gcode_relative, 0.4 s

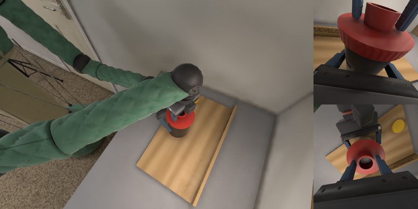R 1003 -3 186, 1 0 -100, 59 81 1, 58. L 999 1 86, 76 -53 -37, -57 -82 0, 103. Camera 1010 -261 719, -18 45 -88, 96 26 -6

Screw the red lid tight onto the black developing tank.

T1 G91 G1 X0.6 Y-0.2 Z0.0 A0.0 B0.0 C0.4 S17.7
T2 G91 G1 X0.0 Y0.1 Z0.0 A0.0 B0.0 C0.0 S93.4
